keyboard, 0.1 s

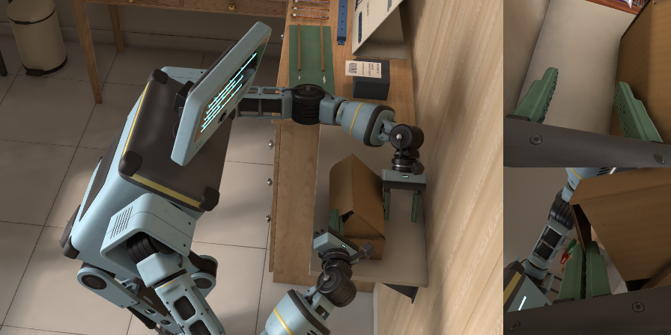R 219 1279 1019, 8 0 100, 73 68 -6, 2. L 400 1357 1078, -7 71 -70, -100 0 10, 60. Base. Camera 1417, 1 74 68, 100 -1 0

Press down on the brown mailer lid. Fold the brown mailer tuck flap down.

R> a2 j1 x1
